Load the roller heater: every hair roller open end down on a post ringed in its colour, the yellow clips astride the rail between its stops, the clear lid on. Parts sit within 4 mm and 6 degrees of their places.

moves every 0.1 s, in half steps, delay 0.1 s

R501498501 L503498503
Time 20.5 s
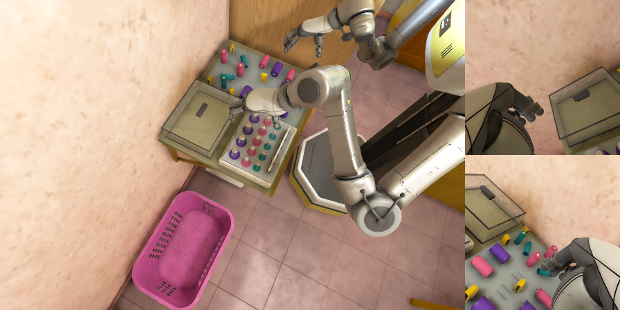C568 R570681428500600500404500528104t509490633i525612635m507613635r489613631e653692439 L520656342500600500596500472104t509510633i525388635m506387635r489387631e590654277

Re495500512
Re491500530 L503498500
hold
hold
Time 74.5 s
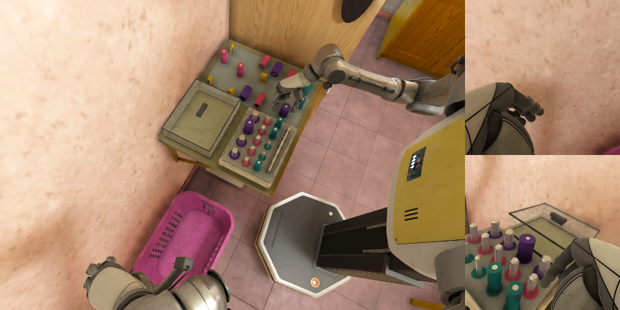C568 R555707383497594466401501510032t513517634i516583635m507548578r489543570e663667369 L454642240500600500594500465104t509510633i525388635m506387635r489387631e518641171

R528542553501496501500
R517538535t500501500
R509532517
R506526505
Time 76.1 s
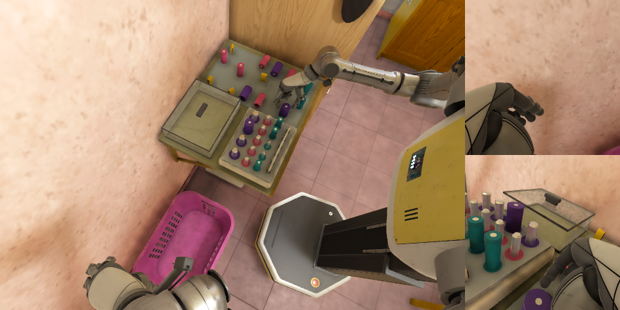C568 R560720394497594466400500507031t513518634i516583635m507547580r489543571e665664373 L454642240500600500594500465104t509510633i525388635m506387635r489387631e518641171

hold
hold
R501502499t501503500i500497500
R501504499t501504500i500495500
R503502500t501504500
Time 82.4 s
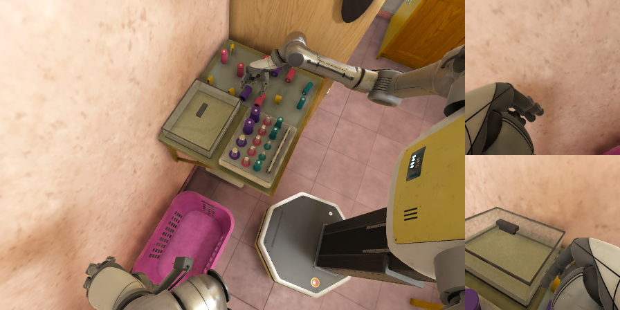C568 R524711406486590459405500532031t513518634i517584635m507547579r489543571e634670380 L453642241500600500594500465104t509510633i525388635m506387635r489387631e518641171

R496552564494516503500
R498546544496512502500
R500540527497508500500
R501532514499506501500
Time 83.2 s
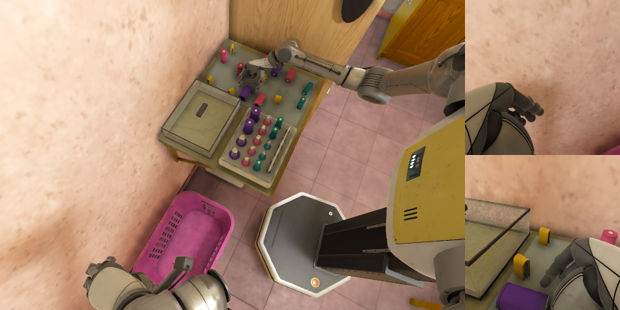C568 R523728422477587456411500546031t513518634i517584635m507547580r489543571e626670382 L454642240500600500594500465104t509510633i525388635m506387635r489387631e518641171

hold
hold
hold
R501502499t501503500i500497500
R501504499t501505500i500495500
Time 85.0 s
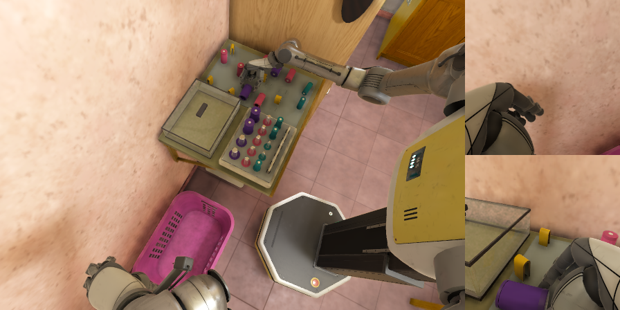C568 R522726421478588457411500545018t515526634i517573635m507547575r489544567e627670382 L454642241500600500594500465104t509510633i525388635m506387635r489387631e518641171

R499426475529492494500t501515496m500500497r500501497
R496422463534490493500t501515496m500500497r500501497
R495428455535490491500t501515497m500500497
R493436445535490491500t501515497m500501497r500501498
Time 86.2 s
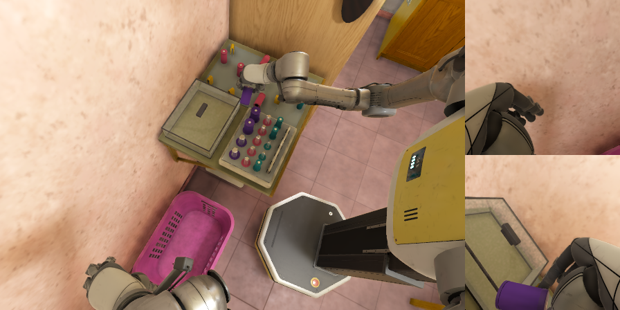C568 R518692391495596528403489521018t515526634i517573635m507548568r489547560e627676370 L453642240500600500594500465104t509510633i525388635m506387635r489387631e518641171

R494486427535490491500t501515496
R493490425534490493500t501515496
R493494425534490493500t501515496
R494500427535490491500t501515497
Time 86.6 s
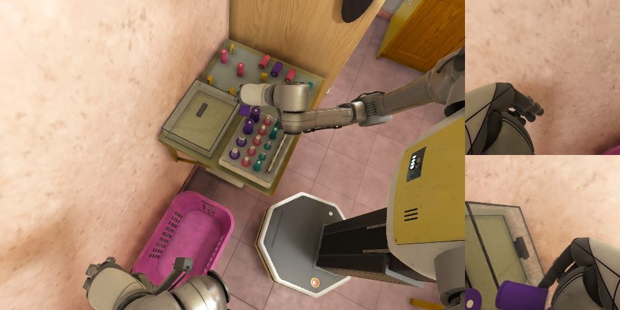C568 R517688375497585552401490511018t515526634i517573635m507548568r489547560e622678363 L453642240500600500594500465104t509510633i525388635m506387635r489387631e518641171

R494506429535490491500t501515497
R496512431534490493500t501515497
R496518436534490493500t501515496
R498526449534492493500t501515496
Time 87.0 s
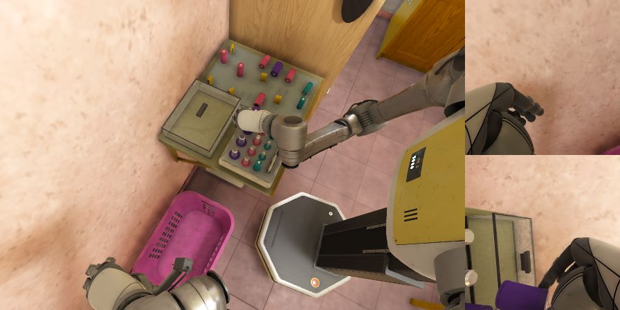C568 R515688360497568573400495501018t515526634i517573635m507548568r489547560e616680356 L453642240500600500594500465104t509510633i525388635m506387635r489387631e518641171

R498530463531492493500t501515496e483500495
R501528482520494496500t501515496
R503524497507498498500t501515497
R504514501t501515497
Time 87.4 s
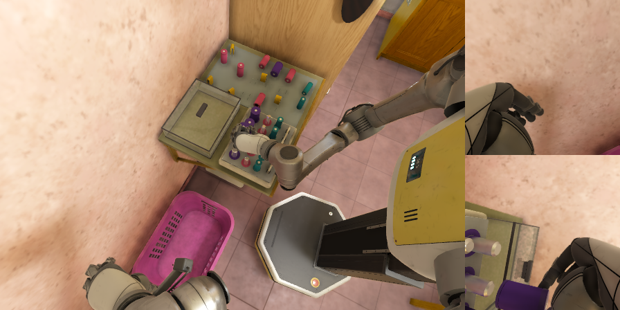C568 R514694352496550586400499495018t515526634i517573635m507548568r489547560e614680354 L453642240500600500594500465104t509510633i525388635m506387635r489387631e518641171

R503504500t501515497
Rt501515496
Rt501515496
Rt501515496
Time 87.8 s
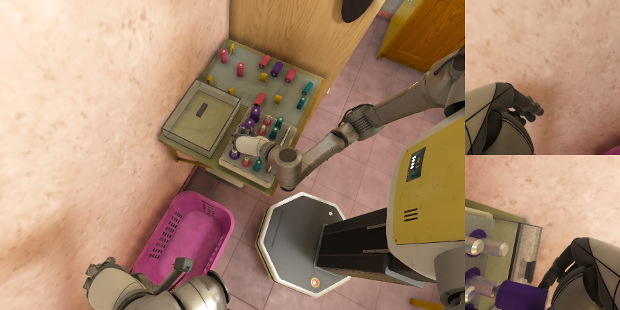C568 R514696352496550587400500495018t515526634i517573635m507548568r489547560e614680354 L453642240500600500594500465104t509510633i525388635m506387635r489387631e518641171

Rt501515496
R503498503t501515497
R504498504t501515497
Rt501515497
Rt501515496
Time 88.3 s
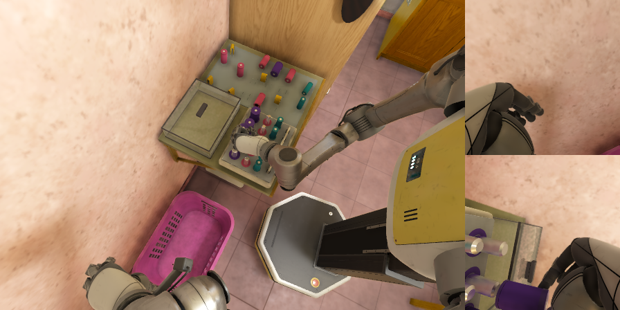C568 R514696352496550586400500495018t515526634i517573635m507548568r489547560e614680354 L453642240500600500594500465104t509510633i525388635m506387635r489387631e518641171

Rt501515496
Rt501515496
R501500501499500501500t501515496
R504504501496500507500t501515497
R504512501495500509500t500515497
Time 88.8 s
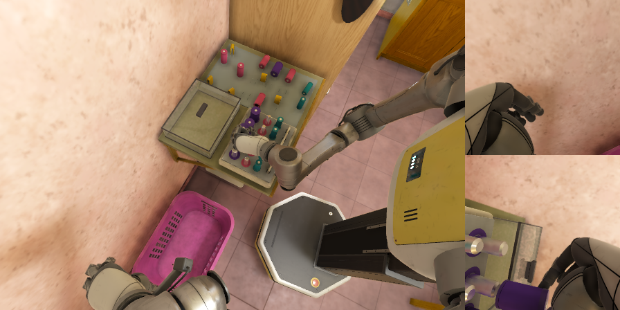C568 R514696352496550586400500495018t515526634i517573635m507548568r489547560e614680354 L453642240500600500594500465104t509510633i525388635m506387635r489387631e518641171

R503520503t500515497
R503526503t501515496
R503528500t501515496
R503526500t501515496
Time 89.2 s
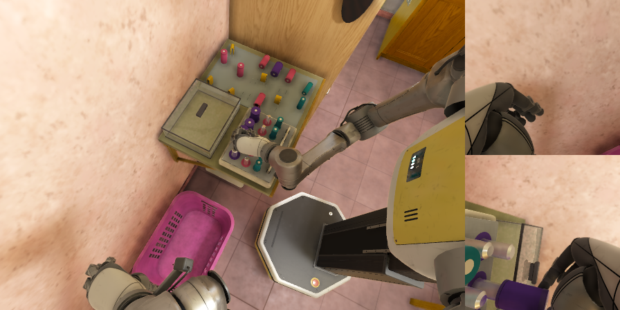C568 R514700352494552585400496495018t515526634i517573635m507548568r489547560e616681354 L453642240500600500594500465104t509510633i525388635m506387635r489387631e518641171

R501526501t500515496
R501524501t500515496
R504522501t500515497
R504518501t500515497
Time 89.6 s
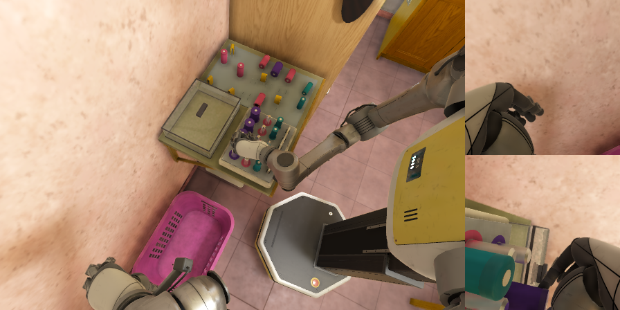C568 R514706352494552585400496495018t515526634i517573635m507548568r489547560e617681354 L453642240500600500594500465104t509510633i525388635m506387635r489387631e518641171

R501512501t500515497
R501506501t500515496
Rt500515496
Rt500515496
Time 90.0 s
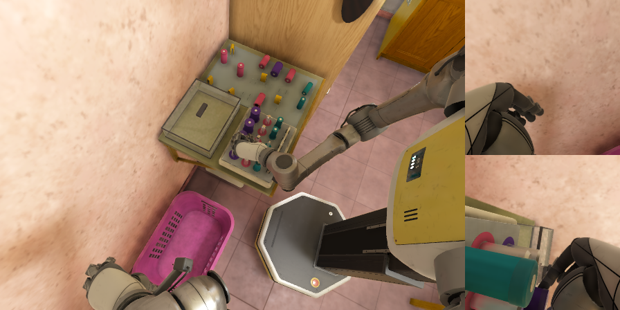C568 R514709352494552585400496495018t515526634i517573635m507548568r489547560e617681354 L453642240500600500594500465104t509510633i525388635m506387635r489387631e518641171

Rt500515496
Rt500515496
R501500501t500508499i501492499
Rt500500501i500499500
R501500501t500499500i500501500
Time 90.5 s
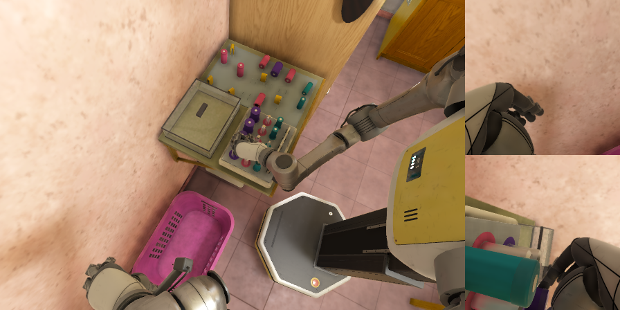C568 R514710352494552585400496495019t515526634i517574636m507548568r489547560e617681354 L453642240500600500594500465104t509510633i525388635m506387635r489387631e518641171

hold
R503496500t500500499
R503488500t500499500i500501500e493498507
R503476503t499495500i500505500m500500501
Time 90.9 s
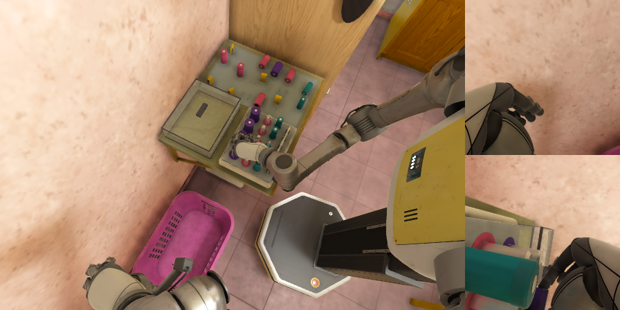C568 R514709352494552585400496495021t514524634i517575635m507548568r489547560e617681354 L453642240500600500594500465104t509510633i525388635m506387635r489387631e518641171

R505466507497502500500t499493500i500508500m500499506r500498505
R513466528494506500500t499495500r500497507
R524470557490512502500m499500507r500497507
R533480579487514502500i499501500m499500506r500499505
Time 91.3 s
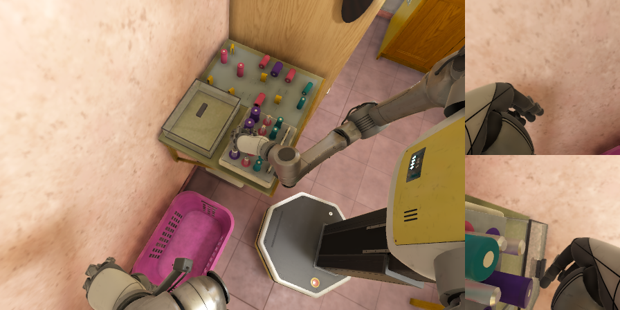C568 R516703356496555583400496498031t513518634i517583636m507547574r489544566e618680355 L453642240500600500594500465104t509510633i525388635m506387635r489387631e518641171

R539488590486514503500m500500505r500500504e539488544
R542496596487514502500m500500503
R541502597487512502500
R541506597487512502500m500500501
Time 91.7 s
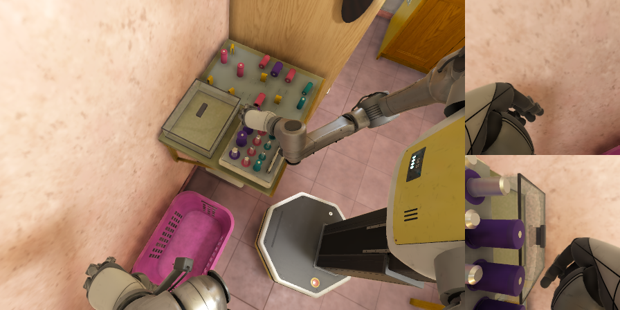C568 R524701376504564577401494509031t513518634i516584636m507547579r489543571e627678364 L453642240500600500594500465104t509510633i525388635m506387635r489387631e518641171

R541508594489512500500e540480542
R541510594489514500500e537478542
R541512594489514503500e536476538
R541516594489512503500e535474535
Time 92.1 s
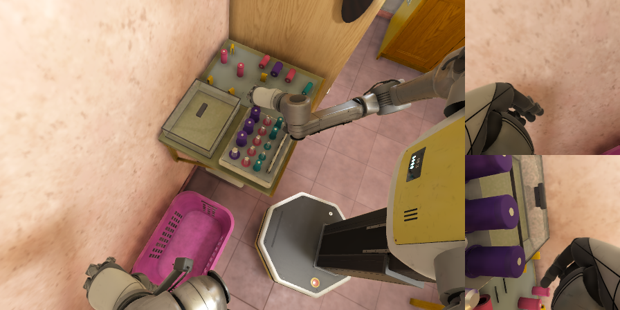C568 R533704397510571570402495519031t513518634i516584636m507547580r489544571e636673373 L453642240500600500594500465104t509510633i525388635m506387635r489387631e518641171

R539518593487512502500e531474534
R539520593487512502500e528476531
R538522592490512502500e524476530
R541528592489512500500
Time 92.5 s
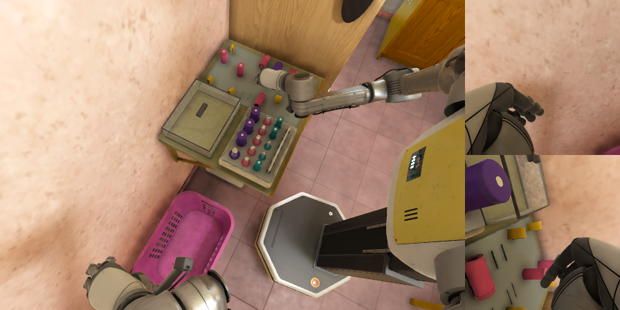C568 R542709418515577562404496529031t513518634i516584636m507547580r489544571e644668381 L454642240500600500594500465104t509510633i525388635m506387635r489387631e518641171

R539530590487512502500
R536534585487514502500
R535540578489514503500
R527542563490510502500
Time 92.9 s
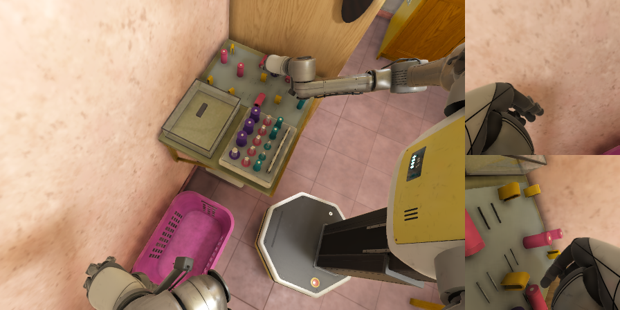C568 R550717437520583552408498539031t513518634i516584636m507547580r489544571e648663386 L454642240500600500594500465104t509510633i525388635m506387635r489387631e518641171

R519540542492508500500
R509532522493506502500
R505526510496504502500
R503520503
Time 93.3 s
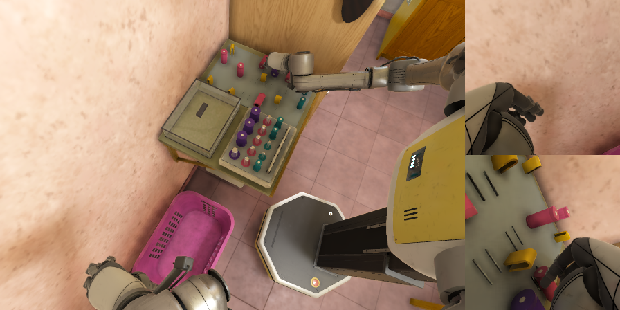C568 R553725445522586545410500544031t513518634i516584636m507547580r489544571e647663387 L454642241500600500594500465104t509510633i525388635m506387635r489387631e518641171

R501516499
R503508497
hold
R503500500
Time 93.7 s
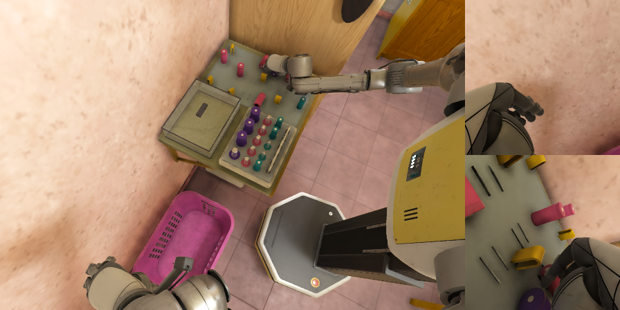C568 R553729445522586545410500544031t513518634i516584636m507547580r489544571e646664386 L454642240500600500594500465104t509510633i525388635m506387635r489387631e518641171

hold
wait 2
R501498499
R501498496
hold
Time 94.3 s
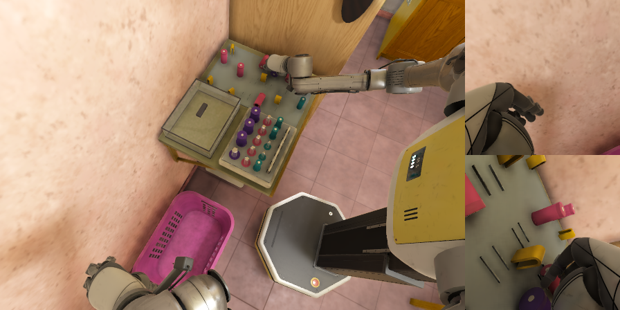C568 R553729445522586545410500544031t513518634i516584636m507547580r489544571e646664386 L454642240500600500594500465104t509510633i525388635m506387635r489387631e518641171

R501498499500502500500
hold
hold
R501500499t500501500i500498500
R501504499t501504500i500495500
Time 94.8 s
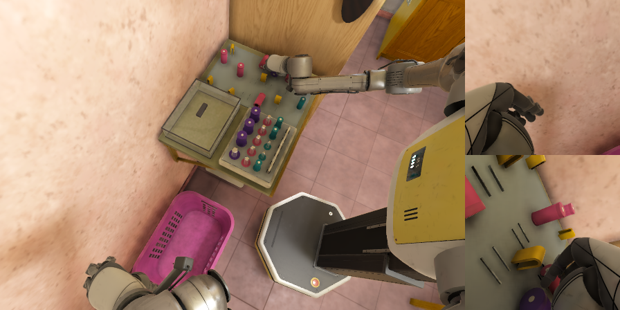C568 R553729445523586545411500545031t513518634i516584636m507547580r489544571e646664386 L453642240500600500594500465104t509510633i525388635m506387635r489387631e518641171

Ri500495500
R503502500t501504500i500494500
Rt500504500i500494500
Ri500494500
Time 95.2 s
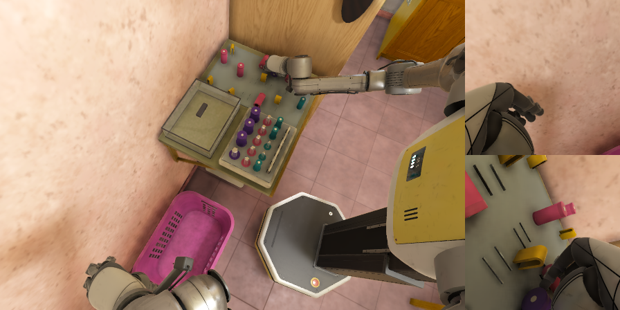C568 R553730445523586545411500545025t514522634i516578636m507547580r489544571e645664385 L454642240500600500594500465104t509510633i525388635m506387635r489387631e518641171

Rt501504500i500494500
Rt501504500i500497500
R501496499i500495499
R501494499t500509498i501489497m500500497r500500498e500494508
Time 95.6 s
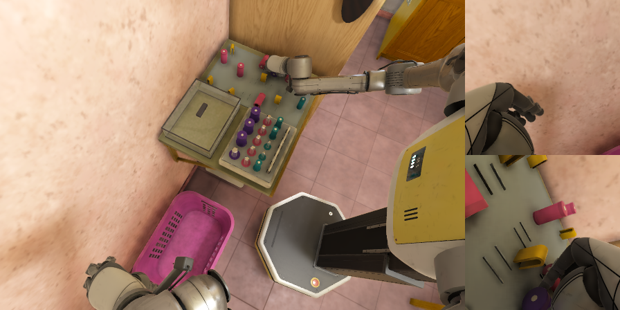C568 R553730445523586545411500545020t514524634i516574636m507547580r489544571e645664385 L454642240500600500594500465104t509510633i525388635m506387635r489387631e518641171

R501490499t501515496i502484495r500500497
R501484499499500501500t501516496m500500496r500500497
R501472499494500503500t501517496i502484496m500500497r500500497
R501458496490498505500t501517496m500500497r500500497
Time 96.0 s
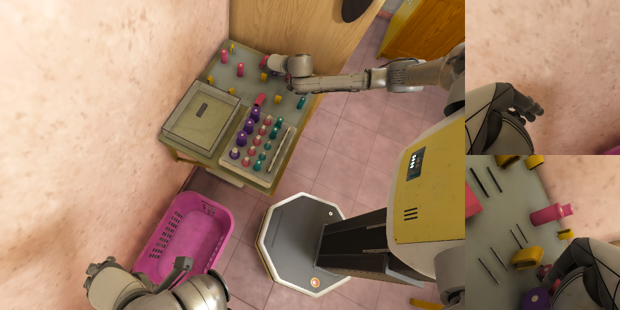C568 R553727445522587544411500545018t514525634i516572635m507547576r489544568e646663387 L453642241500600500594500465104t509510633i525388635m506387635r489387631e518641171

R497438486482498508500t501517496m500500497r500500497
R490422475476500511500t501517496m500500497r500501497
R483418457472498513500t501516496m500500497r500501497
R476422443469498513500t501516496m500500497r500501497
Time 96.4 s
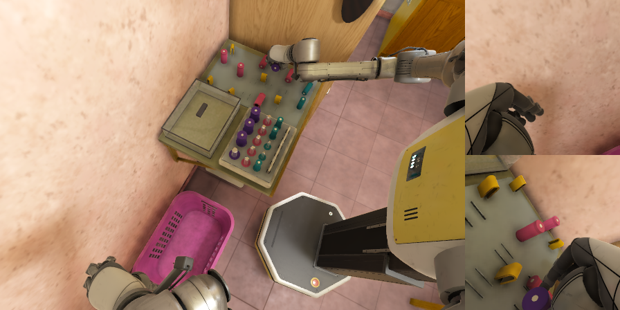C568 R551714440516594531410500544018t514525634i516572636m507547572r489544564e651658392 L454642241500600500594500465104t509510633i525388635m506387635r489387631e518641171

R472432433467498513500t501516496m500500497
R467442426467498513500t501516496m500501497r500501498
R467450421468498514500t501516496e489496509
R465454417468498514500t501516496r500502499
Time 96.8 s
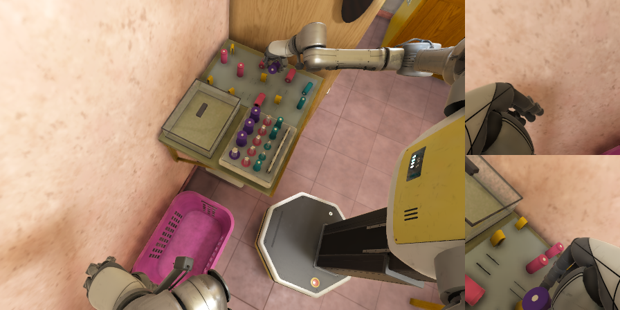C568 R544700424505599508409501542018t514525634i516572636m507548568r489545561e652654396 L454642241500600500594500465104t509510633i525388635m506387635r489387631e518641171

R465462417468498514500t501516496
R464468415468498514500t501516496
R462474414467500513500t501516496
R462476414467500513500t500516496i503483495
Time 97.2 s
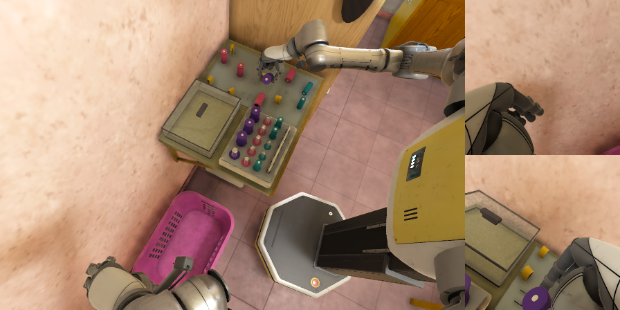C568 R536693405495599485409502541019t514525634i516572636m507548568r489547560e649656395 L454642241500600500594500465104t509510633i525388635m506387635r489387631e518641171

R462480411468498514500t500516497
R462484411471498514500t500516496
R464488412471498514500t500516496
R464492412468498514500t500517496
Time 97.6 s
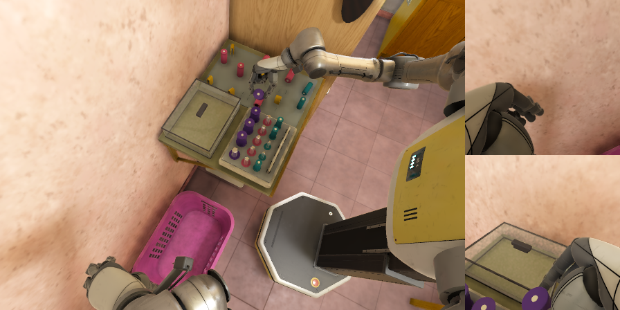C568 R527689385486592463408502540019t514525634i516572635m507548568r489547560e644662389 L453642240500600500594500465104t509510633i525388635m506387635r489387631e518641171

R464494412468498514500t500517497i502484496
R462498411468498514500t500517497
R462502411468498514500t500517496
R464506412468498514500t500516496
